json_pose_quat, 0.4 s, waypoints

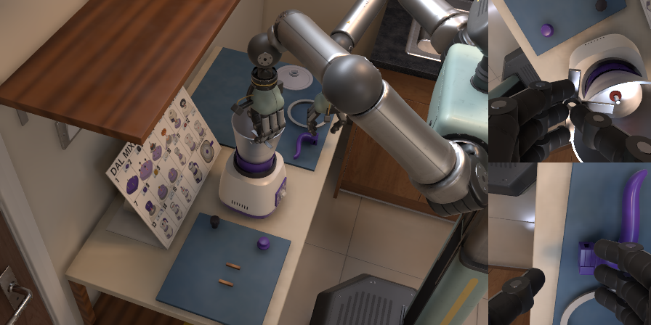R 396 -235 92, 0 -1 -100, 98 20 0, 41, tips 0 -30 145, 23 29 147, 0 29 147, -23 29 146. L 510 114 350, -8 6 -100, 83 -55 -10, 0, tips 0 9 145, 23 -5 146, 0 -8 147, -23 -5 146. Base. Camera 289 1053 1291, 18 -65 -74, -95 -32 5
{"right": {"position": [0.396, -0.235, 0.092], "rotation": [0.004, 0.633, 0.774, -0.003], "gripper": 0.041, "thumb": [0.000, -0.030, 0.145], "index": [0.023, 0.029, 0.147], "middle": [0.000, 0.029, 0.147], "ring": [-0.023, 0.029, 0.146]}, "left": {"position": [0.510, 0.114, 0.350], "rotation": [0.045, -0.880, -0.472, 0.021], "gripper": 0.000, "thumb": [0.000, 0.009, 0.145], "index": [0.023, -0.005, 0.146], "middle": [0.000, -0.008, 0.147], "ring": [-0.023, -0.005, 0.146]}, "base": [0.000, 0.000, 0.000]}

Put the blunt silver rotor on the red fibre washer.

{"right": {"position": [0.397, -0.236, 0.092], "rotation": [0.004, 0.632, 0.775, 0.000], "gripper": 0.042, "thumb": [0.000, -0.031, 0.145], "index": [0.023, 0.029, 0.146]}, "left": {"position": [0.533, 0.044, 0.333], "rotation": [0.040, -0.875, -0.481, 0.022], "thumb": [0.000, -0.001, 0.139], "index": [0.023, -0.002, 0.144], "middle": [0.000, -0.001, 0.144], "ring": [-0.023, -0.001, 0.144]}}
